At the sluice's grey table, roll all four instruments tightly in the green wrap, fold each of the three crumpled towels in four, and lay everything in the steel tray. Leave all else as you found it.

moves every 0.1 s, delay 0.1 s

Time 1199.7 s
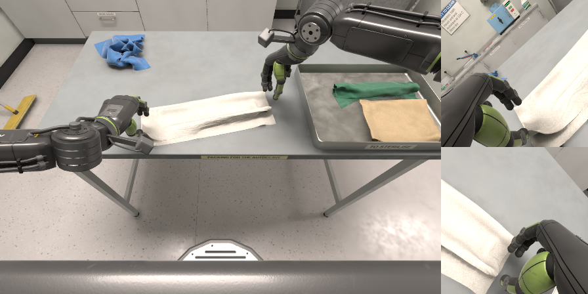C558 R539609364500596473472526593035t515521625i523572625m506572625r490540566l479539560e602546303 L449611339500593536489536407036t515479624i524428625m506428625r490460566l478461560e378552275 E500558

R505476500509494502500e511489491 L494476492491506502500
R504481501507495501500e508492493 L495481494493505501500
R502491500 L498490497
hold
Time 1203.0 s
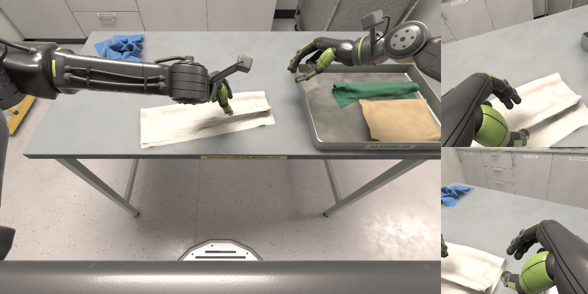C558 R553597366435575488479497598025t515527625i523567626m506567625r490540566l479539560e624556280 L509610354540591506515500401039t515480624i524426625m506426625r490460566l478461560e419550312 E500558

R502500500497500507500 L520509504501496496500e519514505
R501499500498500504500 L515510503501497497500e517510504
R499499499499500502500 L510510502e511510502
R499500498499500501500 L506511500e507510501
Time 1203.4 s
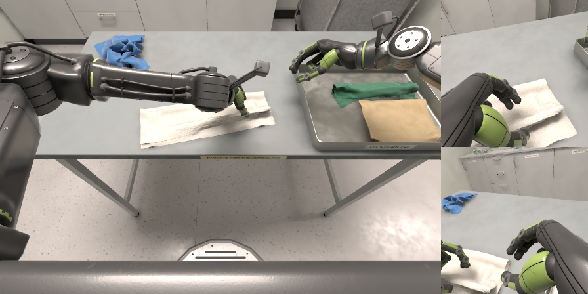C558 R554597367428568485479499598025t515527625i523567626m506567625r490540566l479539560e623559280 L519614356545589509520500402039t515480624i524426625m506426625r490460566l478461560e428556314 E500558

L505509500e507507501
L504510500e507506501
L503508500
L502505500
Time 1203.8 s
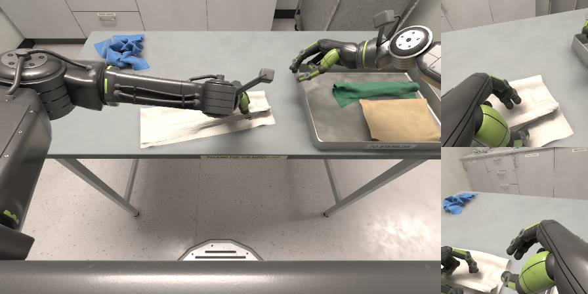C558 R554596367427567485479500598025t515527625i523567626m506567625r490540566l479539560e623559280 L521619357546589509520500402039t515480624i524426625m506426625r490460566l478461560e431559315 E500558

L500502500
L499501499
hold
hold
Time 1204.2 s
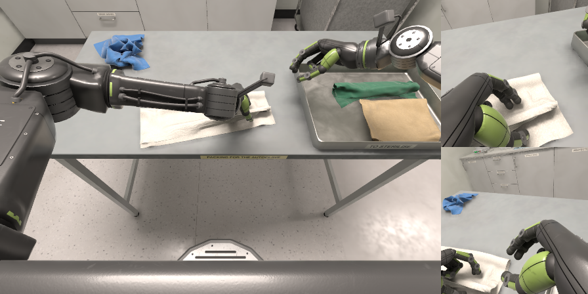C558 R554596367427567485479500598025t515527625i523567626m506567625r490540566l479539560e623559280 L522621357546589509520500402039t515480624i524426625m506426625r490460566l478461560e432560315 E500558

hold
hold
hold
R497498499 L498498500
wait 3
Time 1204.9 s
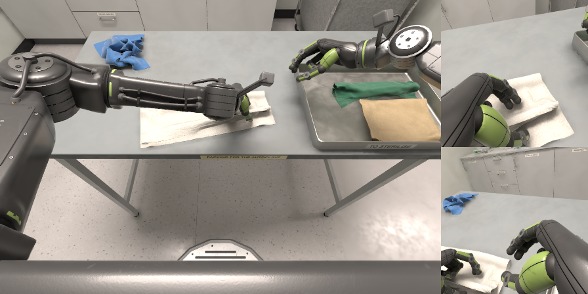C558 R553596367427567485479500598025t515527625i523567626m506567625r490540566l479539560e623559280 L522621357546589509520500402039t515480624i524426625m506426625r490460566l478461560e432560315 E500558

Lt500495500i500505500m500504500
L499500499
Lt500495500i500505500m500504500
Lt500496500i500505500m500504500
Lt500496500i500505500m500504500
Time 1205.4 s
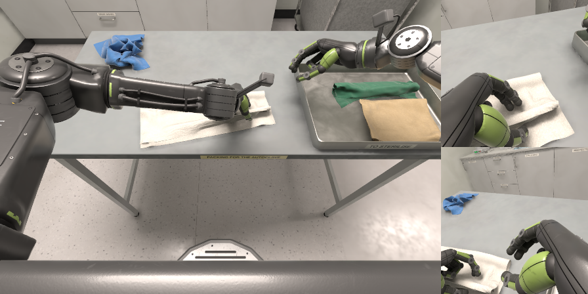C558 R553596367427567485479500598025t515527625i523567626m506567625r490540566l479539560e623559280 L522621357546589509520500402031t515476624i524430625m506430625r490460566l478461560e432560315 E500558

Lt500496500i500505500m500504500
Lt500496500i500506500m500504500
Lt500496500i500505500m500504500
Lt500496500i500506500m500504500
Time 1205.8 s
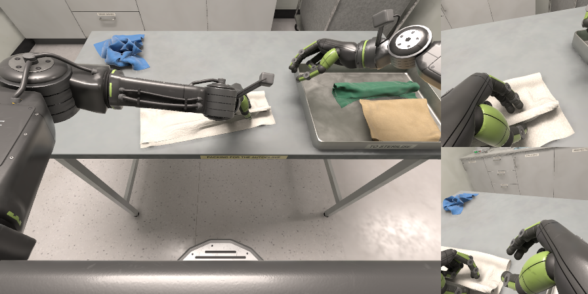C558 R553596367427567485479500598025t515527625i523567626m506567625r490540566l479539560e623559280 L522621357546589509520500402021t515471624i524437626m506434625r490460566l478461560e432560315 E500558

Lt500496500i500506500m500504500
Lt500496500i500506500m500504500
Lt500496500i500506500m500505500
Lt500496500i500506500m500505500
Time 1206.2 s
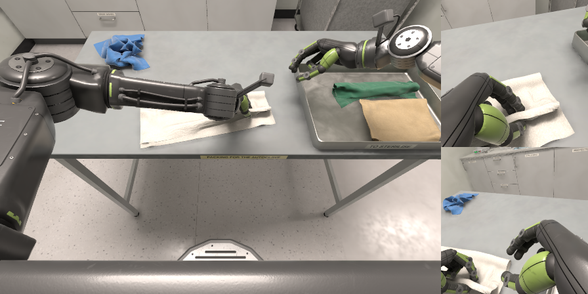C558 R553596367427567485479500598025t515527625i523567626m506567625r490540566l479539560e623559280 L522621357546589509520500402010t515467624i524444626m506439625r490460566l478461560e432560315 E500558

Lt500496500i500506499m500505500
Lt500495500i499507498m500505500
Lt500495500m500505500
Lt500494500m500505500
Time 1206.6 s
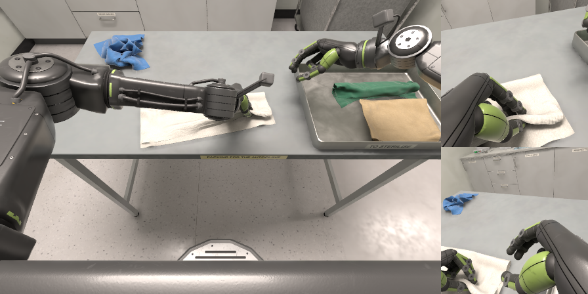C558 R553596367427567485479500598025t515527625i523567626m506567625r490540566l479539560e623559280 L522621357546589509520500402001t515464625i525450626m506445625r490460566l478461560e432560315 E500558

Lt501497499m500505500
Li499501500m500506500
L499498500499500499500t502488496i498505498m500504497r500500499
L499496500498500499500t502479493i497508497m499506495r500500497l501500497
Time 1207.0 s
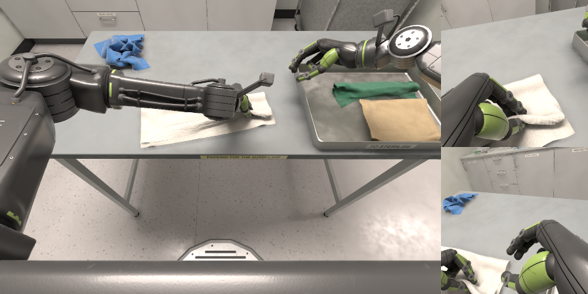C558 R553596367427567485479500598025t515527625i523567626m506567625r490540566l479539560e623559280 L522621357546589509520500402000t514464626i525450626m506450626r490460566l478461560e432560315 E500558

L499494501497500500500t503472489i496512495m499509493
L499491502495500500500r500500497
L498489503493500500500t503474490r500500497l501500498
L498487504493500500500l501500498
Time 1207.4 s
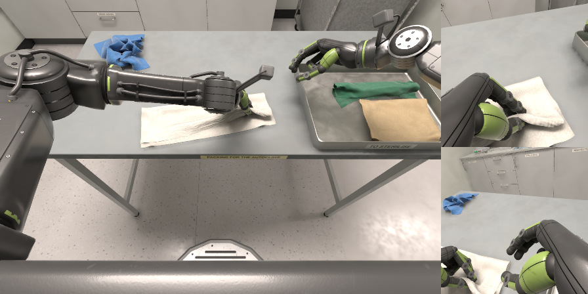C558 R553596367427567485479500598025t515527625i523567626m506567625r490540566l479539560e623559280 L522619358546589505520495402000t514462625i525449626m508449625r490460563l479461557e431559315 E500558

R499499499 L498487505492500500500r500500497l500500498
L498488506491500500500r500500497l500500498
L498488508490500500500l500500498
L498489508490500500500r500499497l500499498e507489502
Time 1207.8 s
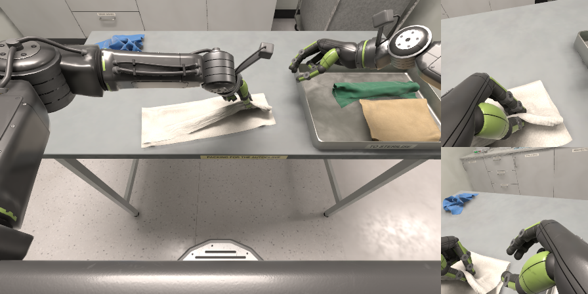C558 R553596367427567485479500598025t515527625i523567626m506567625r490540566l479539560e623559280 L521614360546589494521483404000t515461625i525448626m508449625r490460560l479461554e432554315 E500558

L497490507491500500500l500499498e507490502
L498491506492500500500e506496501
L498493504494500500500r499499499l500499499
L498495502497500500500
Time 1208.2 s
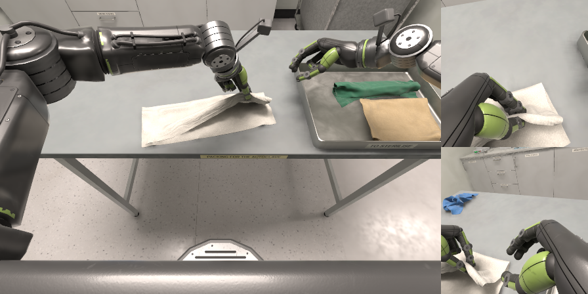C558 R553596367427567485479500598025t515527625i523567626m506567625r490540566l479539560e623559280 L521610363546587482521469407000t515461625i525448626m508449625r490459557l479460552e434551316 E500558

Lr500499499l500499499
Lr500498499
L499499500500500500500
hold
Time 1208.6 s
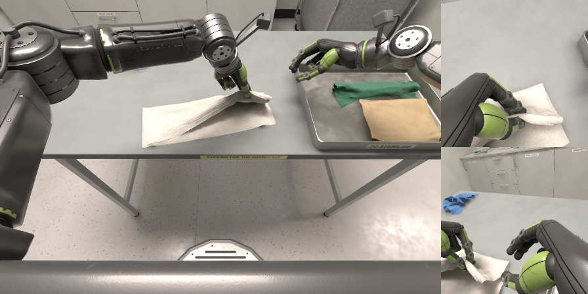C558 R553596367427567485479500598025t515527625i523567626m506567625r490540566l479539560e623559280 L520609364546586479521467408000t515461625i525448626m508449625r490458556l478458551e435551316 E500558

L499499499
hold
hold
R499498497 L499499497 B502500500
R499498494 L499499495 B504500500
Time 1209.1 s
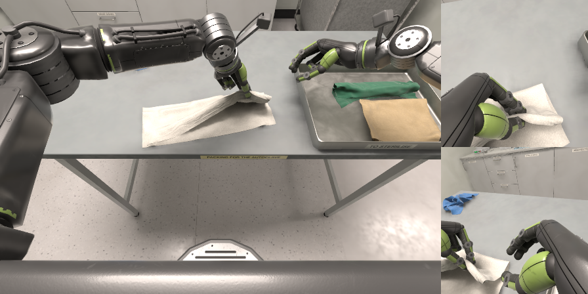C558 R553596367427567485479500598025t515527625i523567626m506567625r490540566l479539560e623559280 L520609364546586479521466408000t515461625i525448626m508449625r490457556l478458551e435551316 E500558

R499499493 L499499493 B506500500
R499500492 L499499491 B508500500
R499499489 L499499489 B511500500
R499499487 L499499487 B512500500
